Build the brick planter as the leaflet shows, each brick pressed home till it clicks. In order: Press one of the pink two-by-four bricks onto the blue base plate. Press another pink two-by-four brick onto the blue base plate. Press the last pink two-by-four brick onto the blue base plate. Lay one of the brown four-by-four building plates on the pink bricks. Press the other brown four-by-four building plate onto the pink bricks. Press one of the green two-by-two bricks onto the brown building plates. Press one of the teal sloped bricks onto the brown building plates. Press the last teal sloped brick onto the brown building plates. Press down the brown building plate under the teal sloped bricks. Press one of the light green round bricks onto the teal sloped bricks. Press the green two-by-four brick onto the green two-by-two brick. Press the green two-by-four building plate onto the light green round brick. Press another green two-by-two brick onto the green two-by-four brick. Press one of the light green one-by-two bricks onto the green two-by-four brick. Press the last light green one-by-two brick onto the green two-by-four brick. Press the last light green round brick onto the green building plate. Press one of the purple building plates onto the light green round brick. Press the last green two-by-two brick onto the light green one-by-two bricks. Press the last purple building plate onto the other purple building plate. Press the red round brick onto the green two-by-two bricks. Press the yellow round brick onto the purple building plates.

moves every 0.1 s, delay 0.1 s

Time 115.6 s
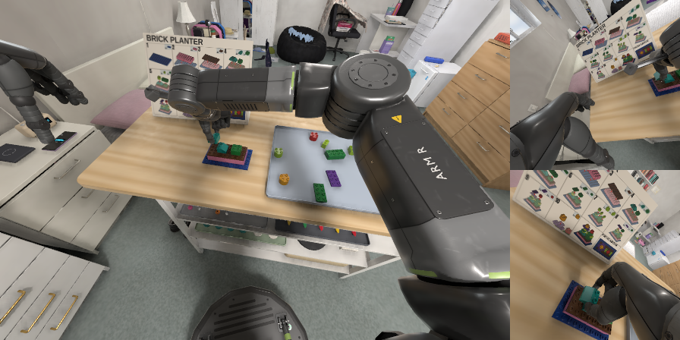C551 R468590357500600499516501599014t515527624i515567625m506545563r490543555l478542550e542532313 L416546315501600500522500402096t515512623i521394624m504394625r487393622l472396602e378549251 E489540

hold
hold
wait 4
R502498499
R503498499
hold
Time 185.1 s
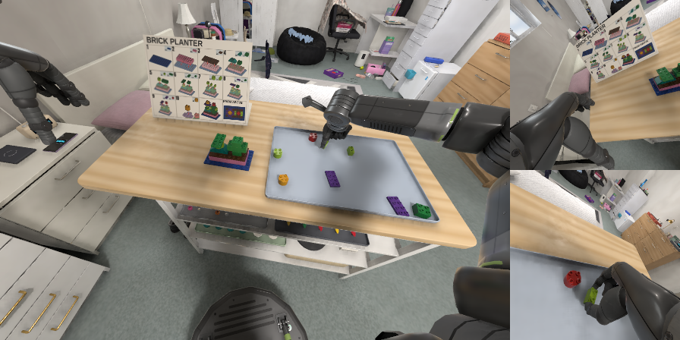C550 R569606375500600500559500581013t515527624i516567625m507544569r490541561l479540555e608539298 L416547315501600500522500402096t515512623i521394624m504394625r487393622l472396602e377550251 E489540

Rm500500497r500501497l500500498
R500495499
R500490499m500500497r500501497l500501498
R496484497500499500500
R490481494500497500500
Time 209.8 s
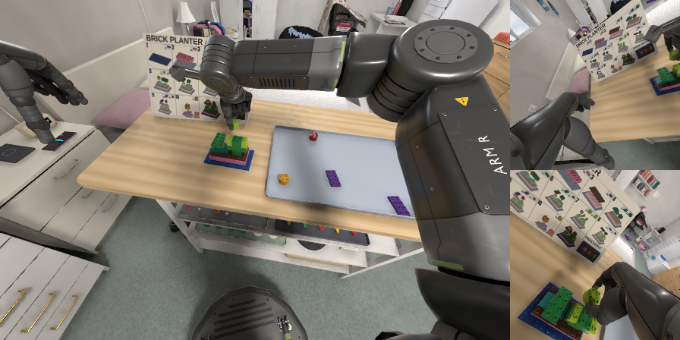C551 R482579361500600500513500599014t515526624i516566625m506545563r490542556l478541551e555522311 L416546315501600500522500402096t515512623i521394624m504394625r487393622l472396602e378549251 E489540

R482513489500503500500
R492512494
R499508498
hold
Rt505536484r500501499
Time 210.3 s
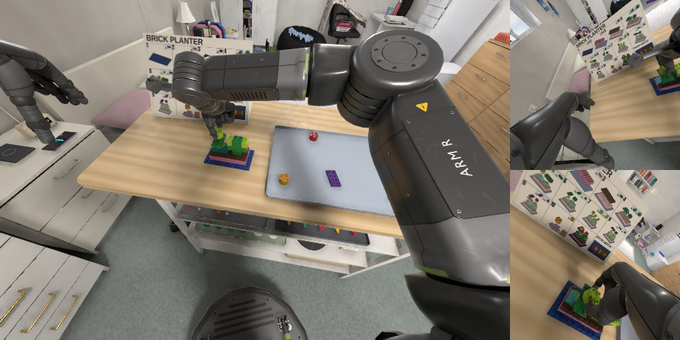C551 R473584356500600500516500599014t515526624i516566625m506545563r490542556l478541551e545525312 L416546315501600500522500402096t515512623i521394624m504394625r487393622l472396602e378549251 E489540

hold
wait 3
R502499500
hold
hold
hold
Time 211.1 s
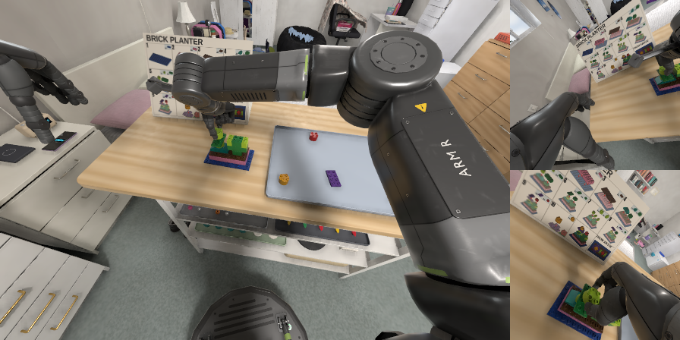C551 R473585357500600500516500599014t516526624i516566625m506545563r490543556l478541551e546525312 L416546315501600500522500402096t515512623i521394624m504394625r487393622l472396602e378549251 E489540

R501500499
R501500498
R501501498
R501501499
R501503499
R501504499
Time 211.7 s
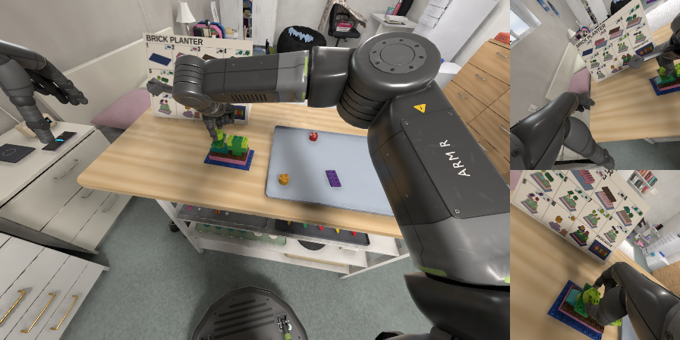C551 R473585357500600500516500599014t516526624i516566625m506545563r490543556l478541551e546526312 L416546315501600500522500402096t515512623i521394624m504394625r487393622l472396602e378549251 E489540

R501505499
R501506499
R501508499
R501510499
Re496501500
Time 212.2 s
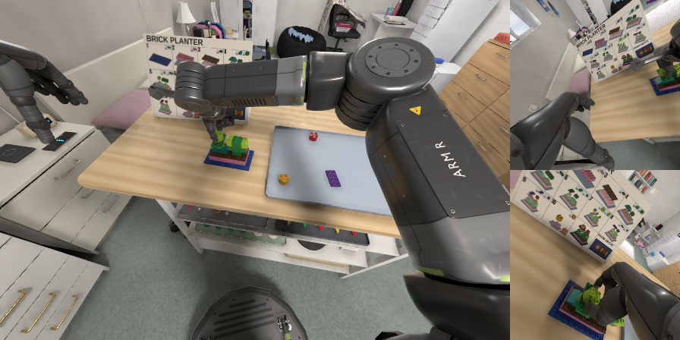C550 R472588357500600501516499599014t516526624i515566625m506545563r490543556l478541551e545527313 L416546315501600500522500402096t515512623i521394624m504394625r487393622l472396602e377549251 E489540

hold
hold
hold
R501502499t502519495i503481494
R501498499t501500500i500499500
R501497499t500499500i500501500
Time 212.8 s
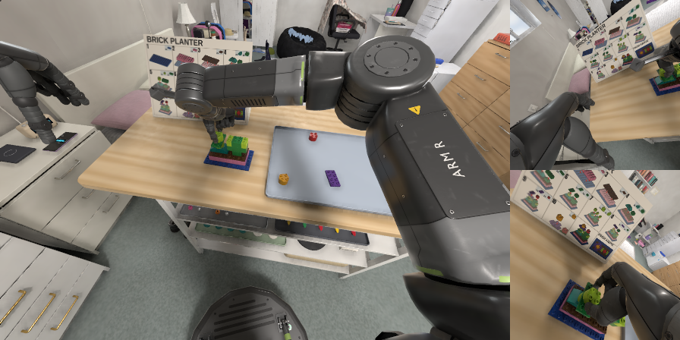C550 R472588357500600500516500599014t516526624i515566625m506545563r490543556l478541551e545527313 L416546315501600500522500402096t515512623i521394624m504394625r487393622l472396602e377550252 E489540

Rt500499500i500502500
R501497498t500499500i500502500
R502496499t500498500i500502500
R502491499t500495500i500506500m500499504r500499504l500500502
R504486499t500497500i500504500m500500506l500499503
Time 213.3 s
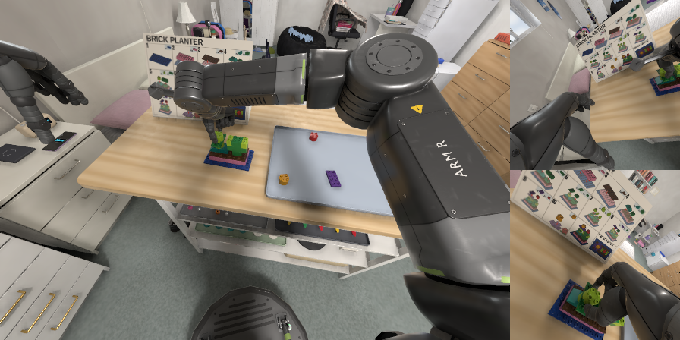C551 R472587357500600500516500599019t516523624i515570626m506545563r490543556l478541551e545526312 L416546315501600500522500402096t515512623i521394624m504394625r487393622l472396602e378549251 E489540

R515483496500499501500t500494500i500507500m500500506r500497505
R529485492500498501500i500504500m500500506r500499505l501498505
R546490488500498501500m500499505r500500504l500500503
R555494486500497502500m500499504r500501504l500500503e557493495
R560498485500496502500r500500502l500500502e563496491
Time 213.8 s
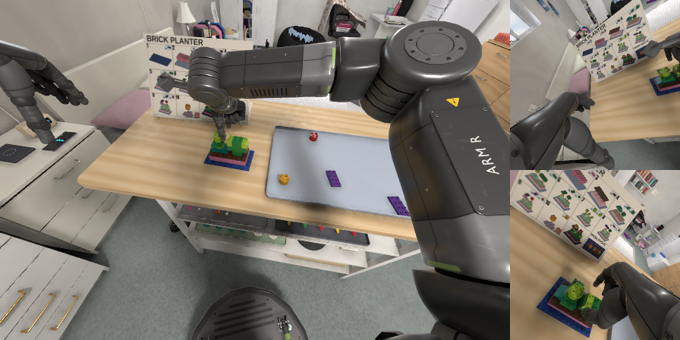C551 R482581354499600501514500599029t515517624i515577626m506544572r490541563l479540557e557522312 L416546315501600500522500402096t515512623i521394624m504394625r487393622l472396602e378549251 E489540

R560501484499496502500m500500501r500500502e563500487
R559502484499497501500r500499501e562503483
R558502485500497501500r500499501l500500501
R558505485500496501500
R559505485500496502500
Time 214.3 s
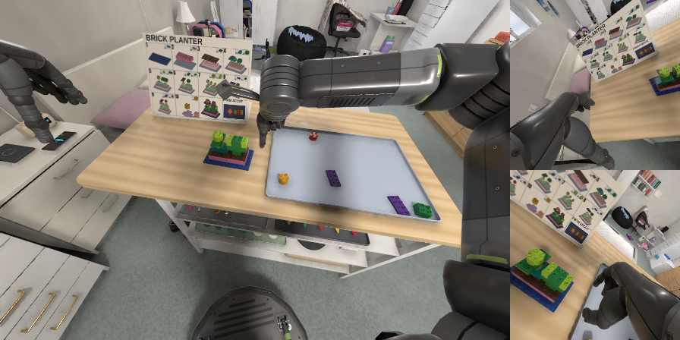C551 R511581347496600501509500600029t515516624i515577626m506543574r490540566l478540559e588522305 L416546314501600500522500402096t515512623i521394624m504394625r487393622l472396602e377549251 E489540

R558506484499497502500e558518465
R558507485499497502500e554519460
R557510485500496501500e552523455
R557511485500496501500
R556514485500497501500
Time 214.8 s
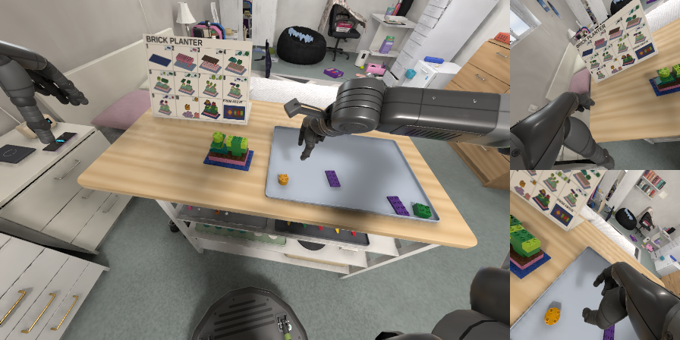C550 R540586341492600500502500600029t515516624i515577626m506543574r490540566l478540559e617532287 L416546315501600500522500402096t515512623i521394624m504394625r487393622l472396602e377550251 E489540

R554515486500497502500
R547518487500497501500
R538519489500497501500
R523518493
R512515496
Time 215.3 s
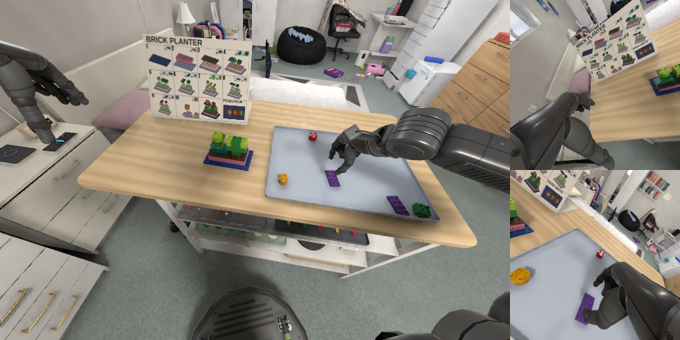C550 R564594336490599500496500600029t515516624i515577626m506543574r490540566l478540559e634548264 L415546315501600500522500402096t515512623i521394624m504394625r487393622l472396602e377550251 E489540

R505508498
R502503499500500500500
hold
hold
hold
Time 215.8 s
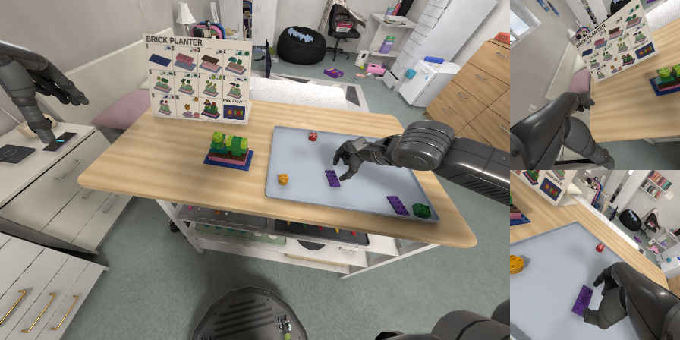C550 R568599335489599499496500600029t515516624i515577626m506543574r490540566l478540559e635550260 L415546315501600500522500402096t515512623i521394624m504394625r487393622l472396602e377550251 E489540

hold
hold
R498498499
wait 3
R498504499
R498510499500499500500
R498514498
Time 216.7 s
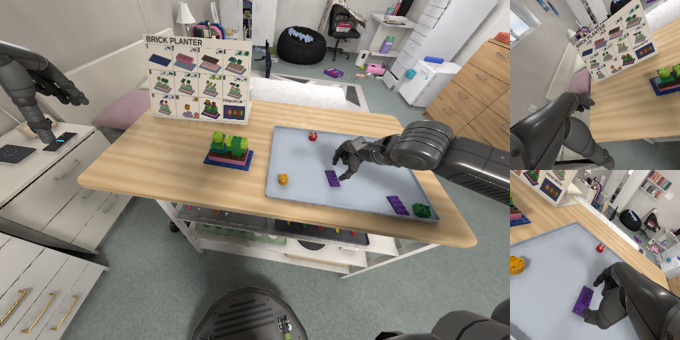C550 R567599335489599500496500600029t515516624i515577626m506543574r490540566l478540559e635550260 L415546315501600500522500402096t515512623i521394624m504394625r487393622l472396602e377550251 E489540

R500513499
R500510499
R500507499
hold
hold
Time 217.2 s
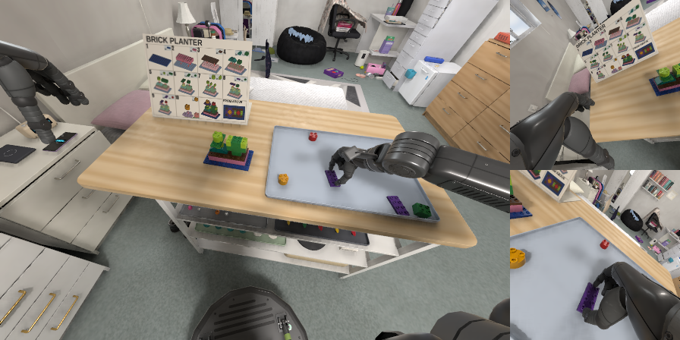C550 R567605335489599499495500600029t515516624i515577626m506543574r490540566l478540559e635550261 L415546315501600500522500402096t515512623i521394624m504394625r487393622l472396602e377550251 E489540

hold
Rt500505501i500495500
hold
Ri500494500
Rt500505500i500494500
Rt500506500i500494500
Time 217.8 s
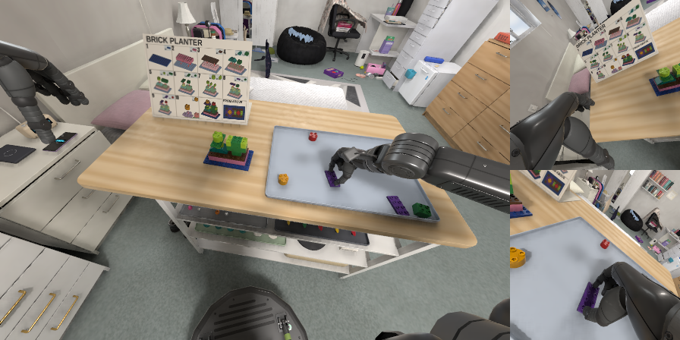C550 R567605335489599499495500600024t515519625i515574626m506543574r490540566l478540559e635551261 L415546315501600500522500402096t515512623i521394624m504394625r487393622l472396602e377550251 E489540

Ri500498499
Rt500506499i500499499
R500500499i500494499
Rt500510497i501488498m500500498r500500498l501500499
Rt501514497i502483497m500500497r500500497l501500497
Rm500500497
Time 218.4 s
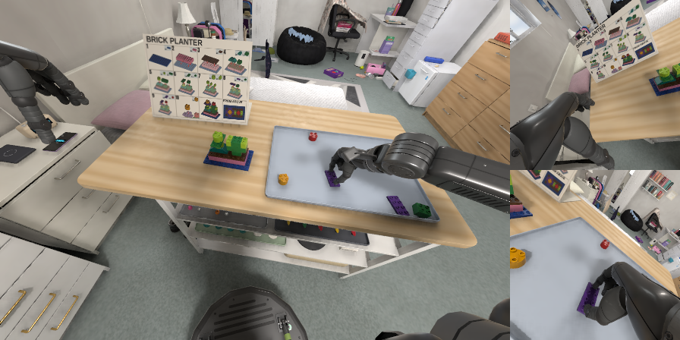C550 R567605335489599499495500600020t515522625i515572626m506543573r490540565l479540559e635550261 L415546315501600500522500402096t515512623i521394624m504394625r487393622l472396602e377550251 E489540

Rm500500497r500500497
Rm500500497r500500497l500500498
hold
Rm500500497r500500497l500501498
hold
R500499499m500500497r500500497l500501498
R500498499
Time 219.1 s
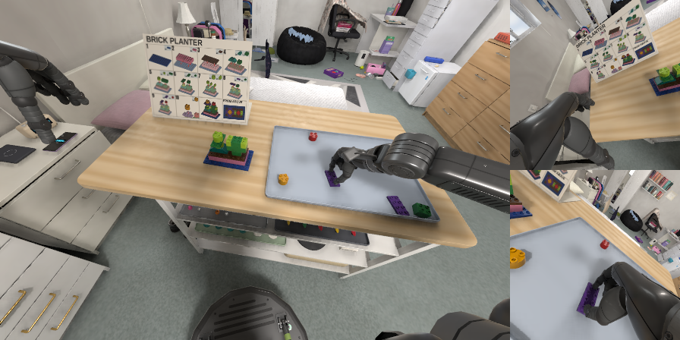C550 R567605335489599500495500600020t515522625i515572626m506543567r491540560l479540554e635551261 L415546315501600500522500402096t515512623i521394624m504394625r487393622l472396602e377550251 E489540

R500495499m500500497r500501498l500501498
R499492499t500511498i501488498m500501498l500501498
R495488501500497500500t500507498i501492498r499502499
R489485504500494500500m500501501r499502500l500499500
R479482511500489500500l500499501
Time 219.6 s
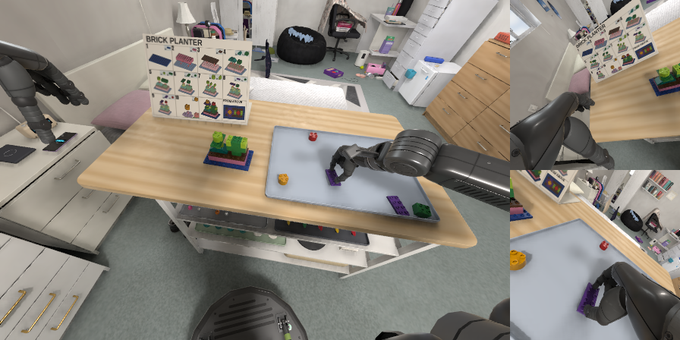C550 R566603335489599499494500600021t515522625i515571626m506544563r490541557l478542551e635550261 L415546315501600500522500402096t515512623i521394624m504394625r487393622l472396602e377550251 E489540

R469480515501486500500m500500502r500500501e488483530
R461479519501483500500e483478537
R458479520500481500500e479477538
R456480520500481500500e476479537
R455480519500481500500e474479536
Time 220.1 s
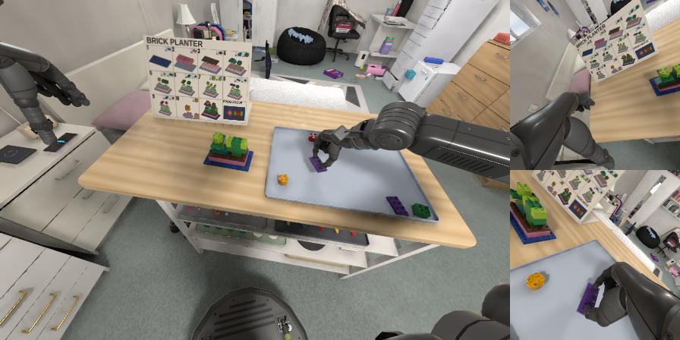C550 R551594343490599497469500595022t515521624i515571625m506544565r490542558l478541552e628542275 L415547315500600500522500402096t515512623i521394624m504394625r487393622l472396602e377550251 E489540

R454481518501481500500e471480535
R454482517501481501500
R453483515500481501500
R452484514500481500500t501509499i501491499r500500501l501500501
R451484512500481500500i501492499
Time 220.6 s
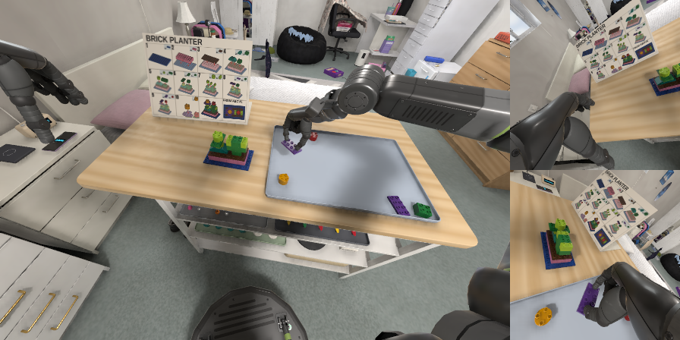C551 R528585351492599494440500580022t515521624i515571625m506544565r490542558l478541552e613533292 L416546315501600500522500402096t515512623i521394624m504394625r487393622l472396602e377549251 E489540

R451486510501481501500i501491498r500501500e462495528
R451486508501481501500t500511498i501489498m500500499r500501499l500500499e460496526
R450487507501481501500t500512497i501488497m500500498r500501498l500501499e456499526
R449488505500481500500t501514497i502487497l500501498e453503525
R449491503500481500500t501515497i502485497m500501498r500501498e452505522
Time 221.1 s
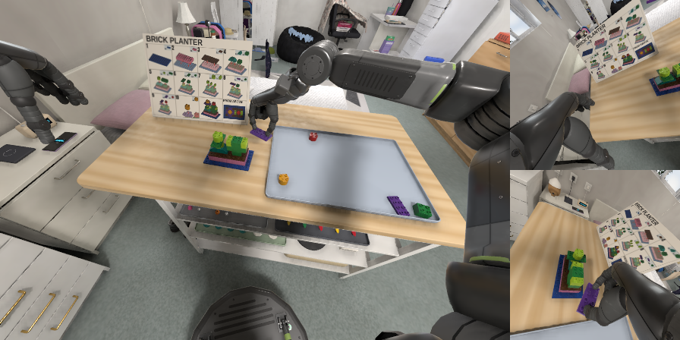C551 R503578356494599491417500556021t515521625i515571626m506544565r490542558l478541552e593530306 L416546315501600500522500402096t515512623i521394624m504394625r487393622l472396602e377549251 E489540

R449493502500481500500i502485496e449507520
R450494501501481501500e448508517
R455499500501483501500e451509513
R463503500500486501500t501516497
R477508500500490500500
